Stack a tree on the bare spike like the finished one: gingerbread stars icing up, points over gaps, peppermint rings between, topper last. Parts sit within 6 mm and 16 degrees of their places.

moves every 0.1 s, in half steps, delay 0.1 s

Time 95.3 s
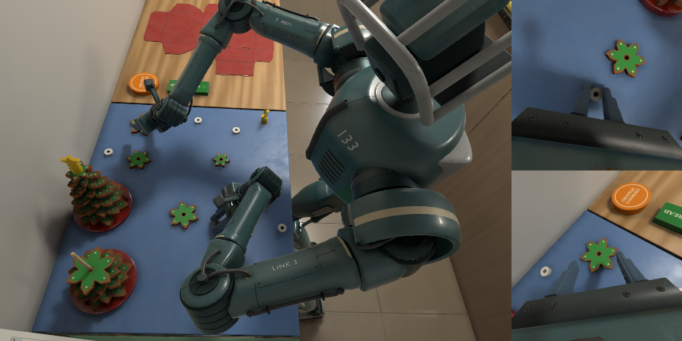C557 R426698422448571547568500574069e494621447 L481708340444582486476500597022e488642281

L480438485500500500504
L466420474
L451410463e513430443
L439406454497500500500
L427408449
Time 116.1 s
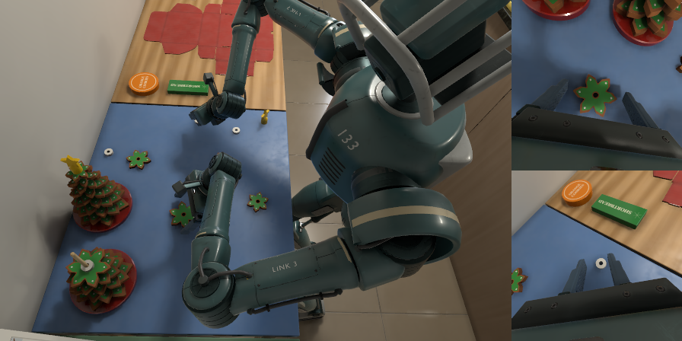C557 R464698432451571551572500570040e507620466 L458707346445582484472500596100e488645283

L500506500500500500474
L500504500
hold
hold
hold
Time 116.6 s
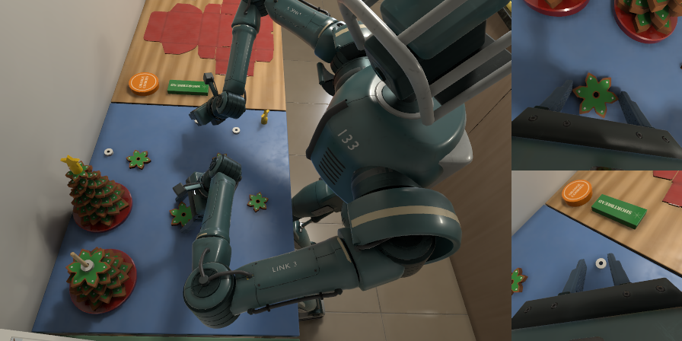C557 R464698432451571551572500570040e507620466 L458709346445582484473500596084e488646283

hold
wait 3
L499484498500500500490
L497464497
L496438493e494464487
L493418485500502500500e494446474
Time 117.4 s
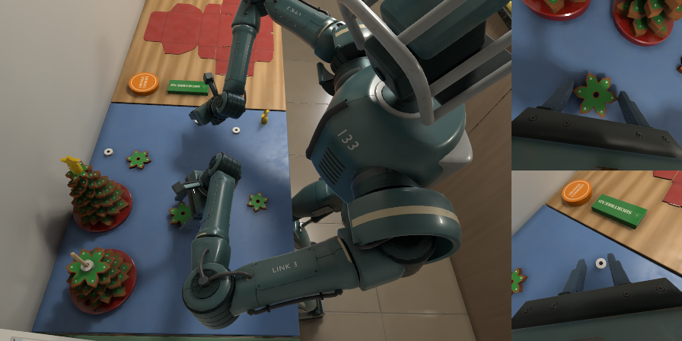C557 R464698432451571551572500570040e507620466 L457705346445582484473500596082e488644282

L484400472500506500500
L478394458500510500500
L473396445500510500500
L466402434498510501500
L459412428497512500500
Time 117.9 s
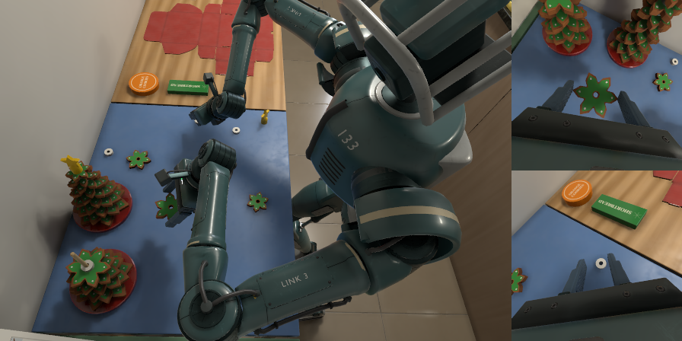C557 R464698432451570551572500570040e507620466 L454680337444582488479499598081e489629270

L449422423499514498500
L442434418500512500500
L433442415498512501500
L422456419498512501500
L415470425500512500500e524486472
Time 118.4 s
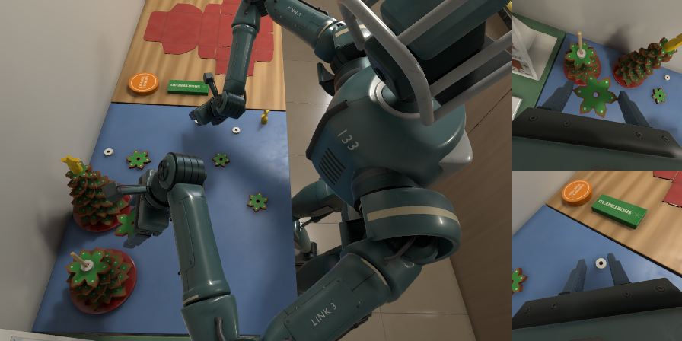C557 R464698432451570551572500570040e507620466 L440660317443582494490500600081e500621252

L412484440500510500500e508494491
L416496458498506501500e492502509
L437508477498504501500
L461510493
L479506499
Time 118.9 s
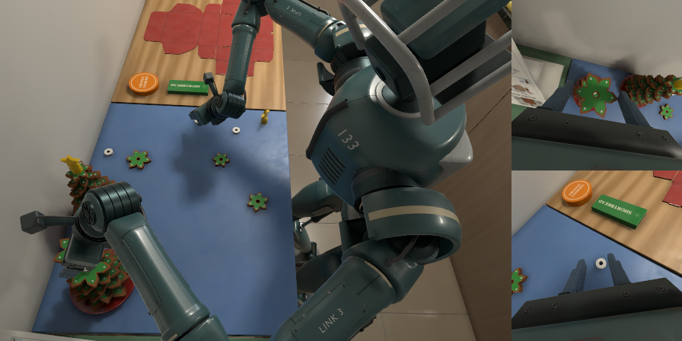C557 R464698432451571551572500570040e507620466 L419656302443582499498500600081e501620250

L488504502500502500500
L494502499
hold
hold
hold
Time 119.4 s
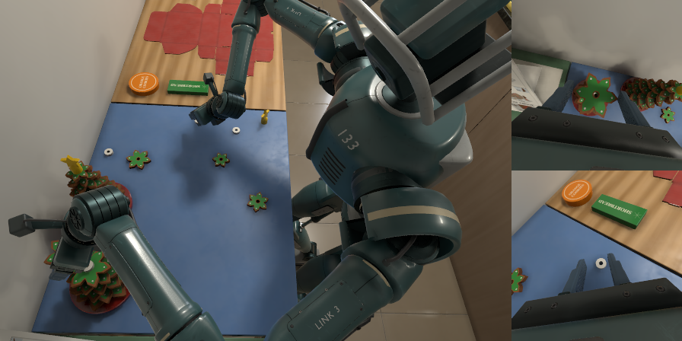C557 R464698432451571551572500570040e507620466 L416657302443582499499500600081e500620251

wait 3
R498508507 L500504503
R493518514 L499508506
R493536516 L501514504
R495546512 L501520502
R498540507 L500530500
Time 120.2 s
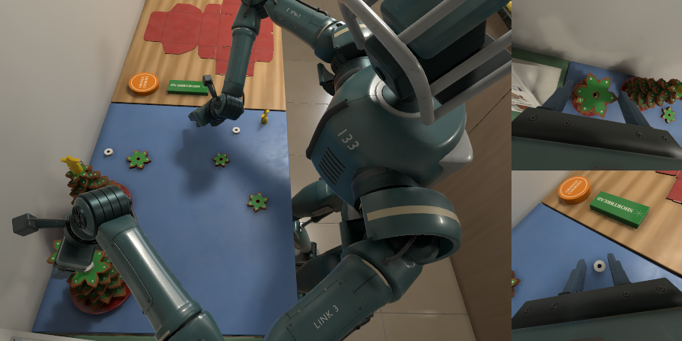C557 R463703435451571551572500570040e507622467 L416659303443582499499500600081e500621252

R498526501 L501540502
R500514500e505520503 L501558502
R500508500498500501476e508520506 L501572502
Re507514505 L501564502
R500502500500500500500 L501542502
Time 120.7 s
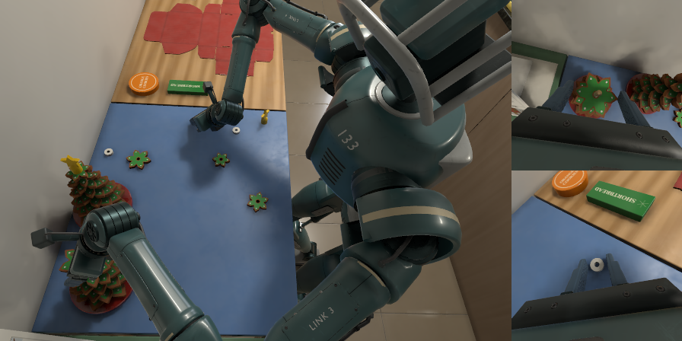C557 R463708435451571551572500570030e507628467 L416673303443582499498500600081e500627251

L501526502
R500502500 L501516502
hold
R500502500500500500493
R500502500500500500504
hold
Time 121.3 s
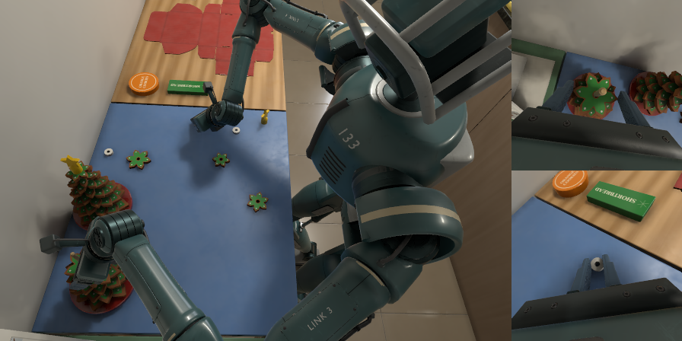C557 R463709435450570551572500570022e507628467 L416678303442582499498500600081e500629251

R500502500499500498500
hold
hold
L500500500500500500500
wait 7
L500500500500500500517
hold
hold
hold
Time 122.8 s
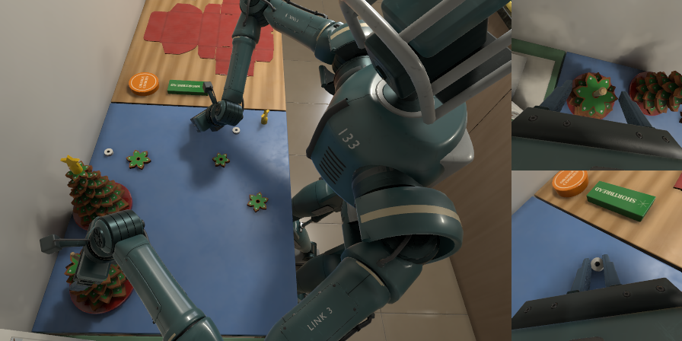C557 R463709435451570551572500569022e507628467 L416678303442582499498500600090e500629251

R500498500 L503498500
R498486494 L511490501
R493468485 L527480504
R487450462500494500500 L549468506
R479442437500486500500 L573462510500496500496
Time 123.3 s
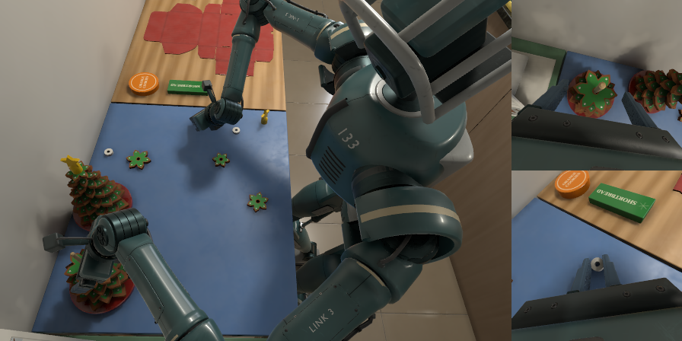C557 R462705433451571551572500570022e507627467 L419676303442582499498500600098e501628250

R470436413500478500500e466466458 L593468519502492499500
R465438402500472500500e463464452 L605484527502490499497
R462442394500466500500e465468448 L609504535500488500500
R461446390500462500500e469470450 L610522539499488498500
R459448388500458500500e473470452 L605536543499488498500
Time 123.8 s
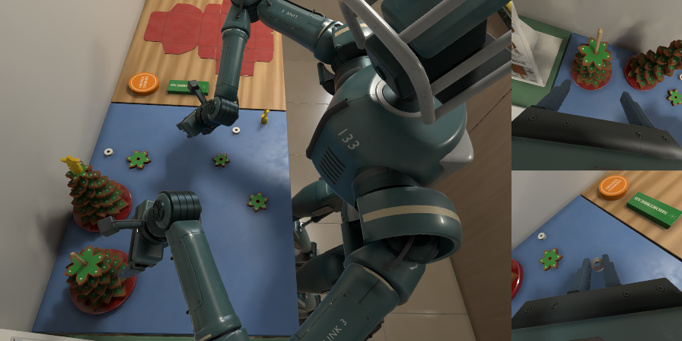C557 R453688408440571537552500585022e497617454 L446671310442581495491500600092e506627245

R461452387500456500500e477470454 L599548545502486499500
R460454385498454501500e480476454 L596556548502486499500
R458454384498452501500e483476454 L589560545502488499500
R458456384500452500500e485476453 L578558542500490500500
R460458383500452500500e486482455 L569552536500492500500e470538551
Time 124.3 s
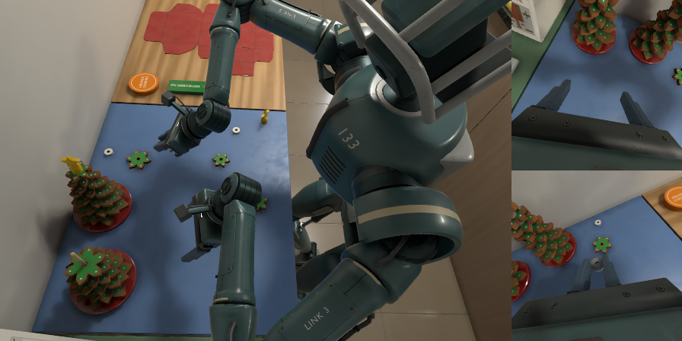C557 R444677381431571513518500598022e493612443 L469683321444582489480500598092e500633253

R462458381498450501500e487486453 L549538527e476516546
R461460384498452501500e489488452 L531526519500498497500e483498532
R460462383500452500500e488492448 L515514509e490494516
R460464383500454500500e488498442
R461466384498456501500e489502436 L500500500500500500500
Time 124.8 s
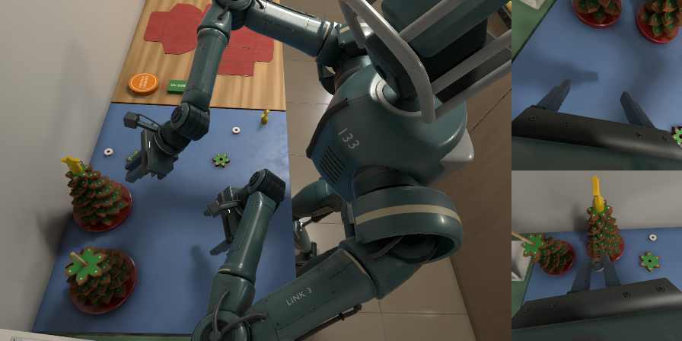C557 R434666350432571483475500597022e489608430 L480692327444582486476500597092e494638263

R461468384498458501500e490506428
R460470385500460500500
R461474387500464500500
R463480396498470501500
R469488412498476501500
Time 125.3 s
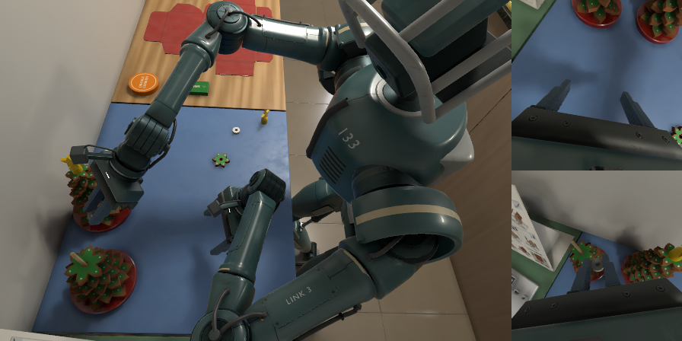C557 R424658319443571459441500581022e487610409 L480692327444582486476500597092e494638263

R478498443500486500500
R488504466500492500500
R492506484
R495506491500498500500
hold
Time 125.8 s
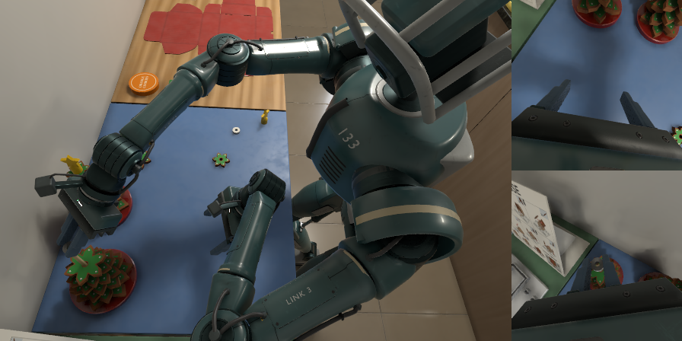C557 R418657304449571451431500572022e489617393 L480692327444582486476500597092e494638263

hold
hold
R500500500
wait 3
R500504497
R501508494
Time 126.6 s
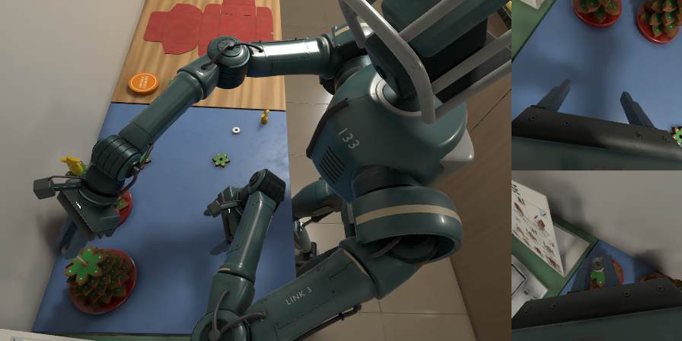C557 R418657304449571451431500572022e489617392 L480692327444582486476500597092e494638263

R501514494
R499520498
R498528501
R498536501
R500554500
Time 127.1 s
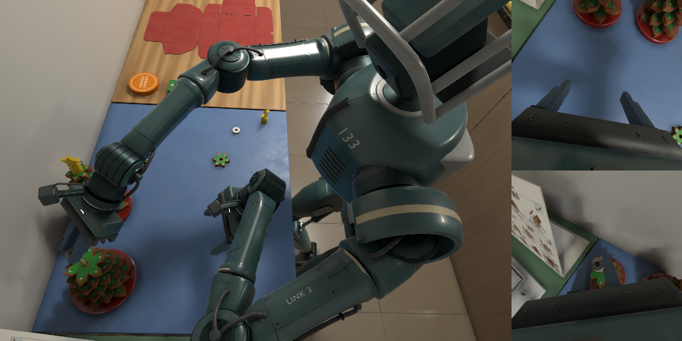C557 R418663303449571451431500572022e489620391 L480692327444582486476500597092e494638263

R500564500
R500554500
R500538500
R502522499
R502514499
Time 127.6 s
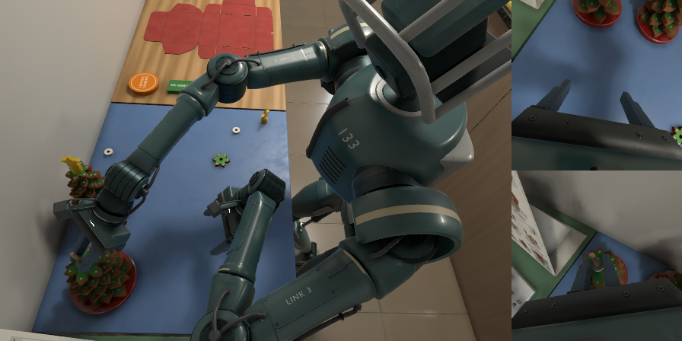C557 R418675303449571451431500572022e489626391 L480692327444582486476500597092e494638263

R500506500
hold
hold
R500500500500500500514
hold
hold
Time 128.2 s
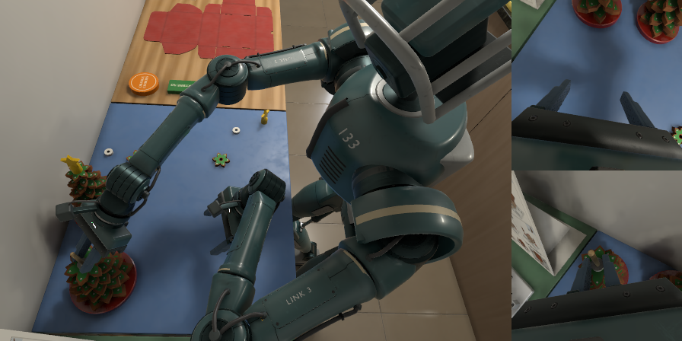C557 R418676303449571451431500572028e489627391 L480692327444582486476500597092e494638263

R500500500
R505494503
R513484513
R520466530 L495500507500502500500
R529448551502500499500 L484502518500504500500
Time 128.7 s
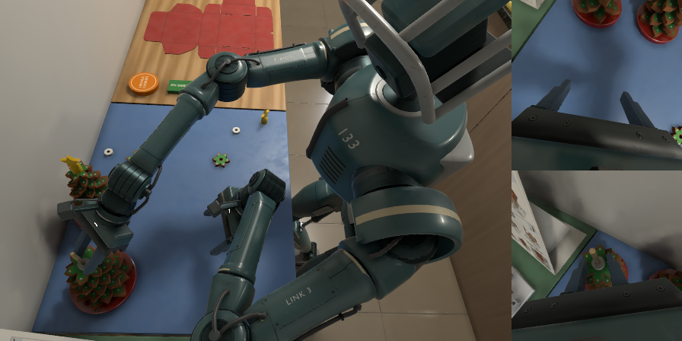C557 R420674305449571451431500572036e488623396 L480692327444582486476500597092e494638263

R533438571503500497503 L465504539500510503500
R534434588502500496500 L447506562499518506500
R529436601503500495500 L434508580499526506500
R522440609505500493500e514452602 L423508592499534506500
R518444612506498492500e522458599 L417508597499540508500
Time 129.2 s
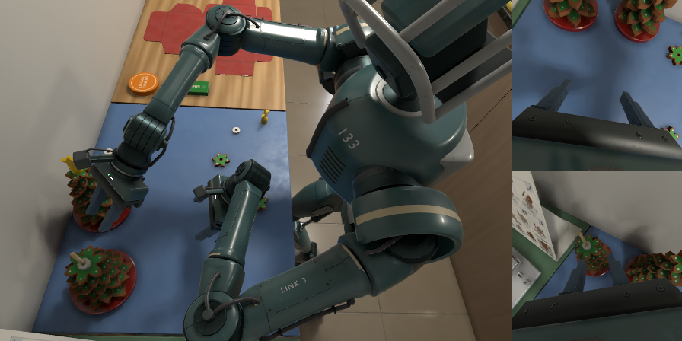C557 R428658326450573453431500572039e488609422 L467693342441580495491500600092e489637274

R513448616506500492500 L415508601500544510500
R507452619506500492500 L416510603503544510500e487496550
R503458620506500492500 L417510600503544510500e488496549
R500460622506500492500 L417510600503544510500e491500552
R497462622506500492500 L417510600505542509500e493506558
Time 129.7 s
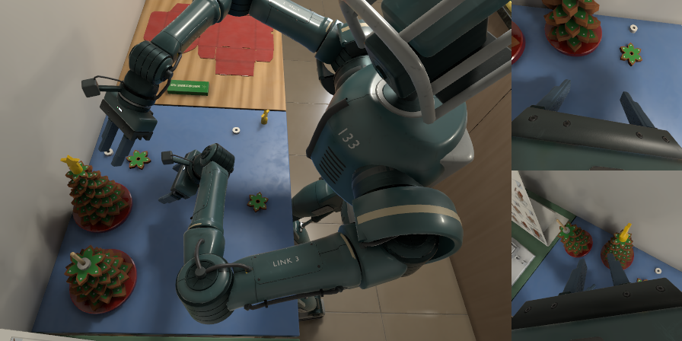C557 R431646354455578456431500572039e494604442 L447696365437576516525500597092e486636285

R495464616506500495500 L422508593505538506500e494506565
R495470608505500496500 L428510585504532505500e498506567
R495478588 L442506571504524505500
R495484563502500496500 L461504550504516505500
R498492535 L476502528503508503500
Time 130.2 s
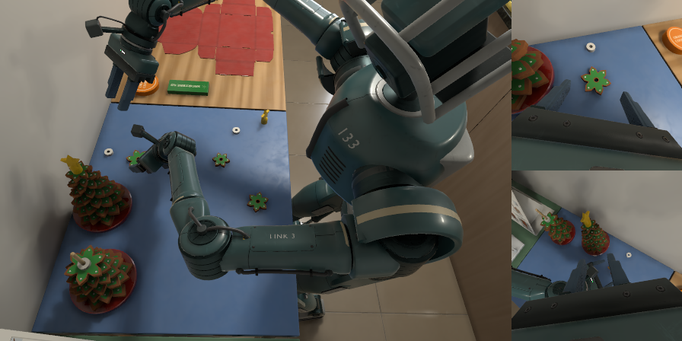C557 R430637384458581459431500572039e505604460 L426698389441571538554500584092e485638304

R499496514
hold
hold
hold
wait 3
L491508502
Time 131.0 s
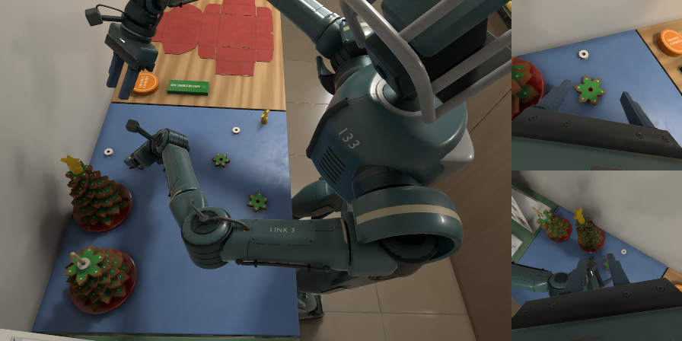C557 R429637387459582460431500572039e505604460 L424698391441571540556500583092e485638305

L481516502500498500500
L478530502
L480542501500496500500
L487538500
L494526499
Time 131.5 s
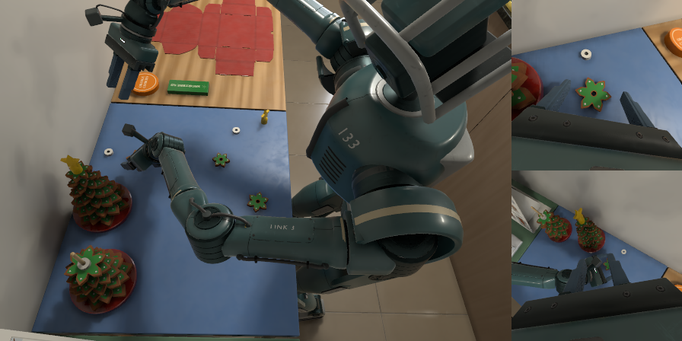C557 R429637387459582460431500572039e505604460 L419705392441571539555500584092e487643310

L497512500
L498508501500500500473
hold
L500504500
hold
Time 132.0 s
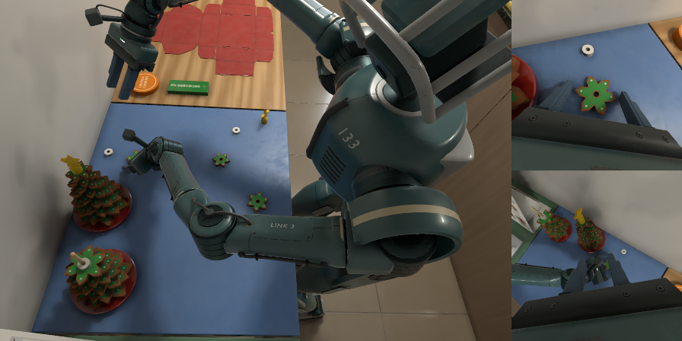C557 R429637387459582460431500572039e505604460 L418708392441571539554500584081e487645311

hold
hold
hold
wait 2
L503486497500500500490
L506468492
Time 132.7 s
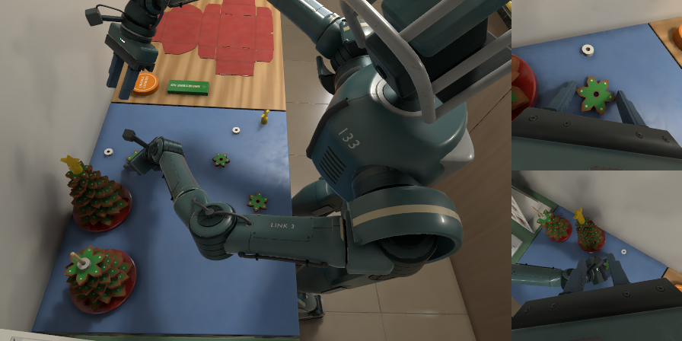C557 R429637387459582460431500572039e505604460 L419708392441571539554500584072e487645311

L512444480500496500500
L522430464500490500500e485450447
L530422442500482500500
L534418425499474498500
L534420415499468498500
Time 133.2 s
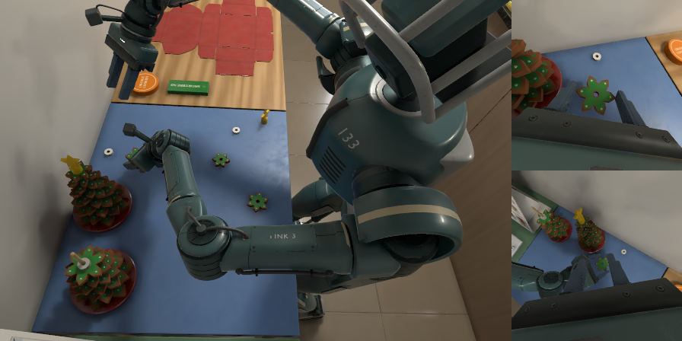C557 R429637387459582460431500572039e505604460 L425689380436571531544500590072e484633295

L530424410500464500500
L523428403500462500500e506452438
L518430397500460500500
L512432392499458498500
L506436391499456498500
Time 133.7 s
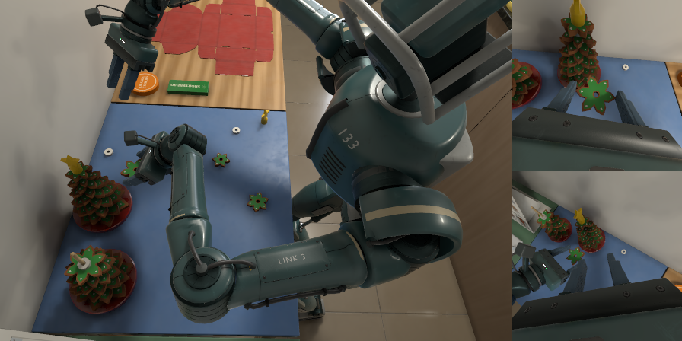C557 R429637387459582460431500572039e505604460 L432670355430571508511499599072e487622278

L496438389497456500500e517464452
L488440388498456501500e520464452
L479446387500456500500e519468461
L471452386499458498500
L461458387499462498500
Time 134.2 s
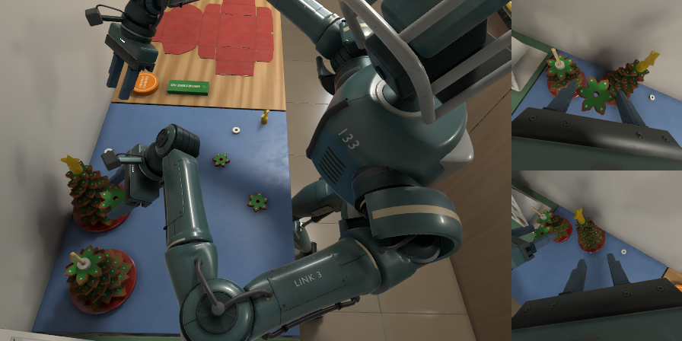C557 R429637387459582460431500572039e505604460 L430657328431571484476499597072e491615268

L454468390498466501500
L449488404498470501500
L452506423498476501500
L469520453500486500500
L485522479500492500500
